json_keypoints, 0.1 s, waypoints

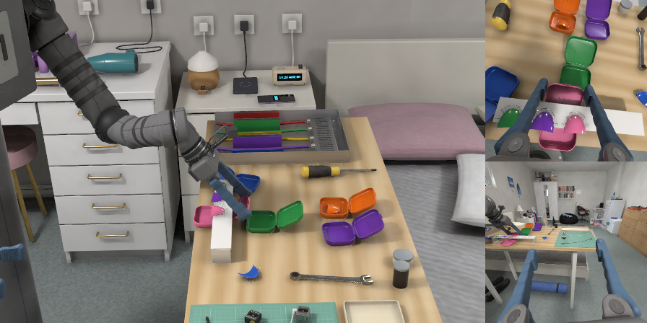R 439 -402 947, 90 42 -7, 43 -89 17, 124. L 668 132 828, 56 21 -80, 36 -93 1, 79. Camera 1228 -1167 1695, -35 81 -47, 92 38 -3
{"right": {"points": [330.4, -453.3, 955.9, 407.8, -338.5, 935.3, 469.7, -466.2, 959.6]}, "left": {"points": [600.6, 106.8, 923.5, 686.1, 86.2, 828.0, 650.5, 178.5, 827.5]}}

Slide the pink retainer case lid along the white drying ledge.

{"left": {"points": [593.0, 103.6, 923.7, 677.6, 87.2, 827.8, 642.3, 174.5, 828.0]}}
